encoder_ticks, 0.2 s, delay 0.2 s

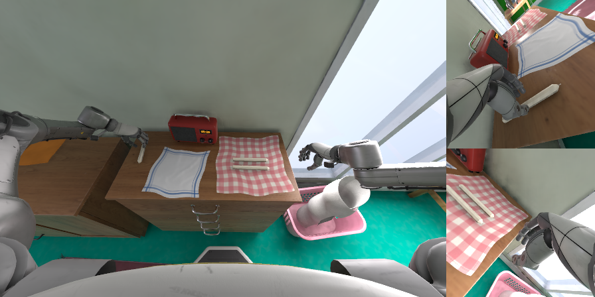R joints 66 91 -113 124 3 -25 96, 512 -379 963, -1 4 -100, 97 23 0, 34, tips 14 26 134, 25 76 136, 6 75 135, -11 76 131. L joints 69 61 -122 49 1 59 52, 663 454 913, 7 1 -100, -14 99 0, 27, tips 15 -29 134, 25 -73 135, 6 -72 135, -12 -73 131. Torso joints 831. Base. Head 0 50. Camera 137 -4 1529, 63 0 -77, 0 -100 0
2797,3088,763,3459,2088,1761,3139,34,14,26,134,25,76,136,6,75,135,-11,76,131,2832,2745,655,2608,2063,2716,2642,27,15,-29,134,25,-73,135,6,-72,135,-12,-73,131,831,0,0,2048,2048,2622

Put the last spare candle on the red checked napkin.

2797,3088,763,3459,2088,1761,3139,34,15,26,134,25,76,136,6,75,135,-11,76,131,2826,2743,658,2611,2064,2710,2638,41,14,-22,134,25,-79,135,6,-80,135,-12,-80,131,831,0,0,2048,2048,2621
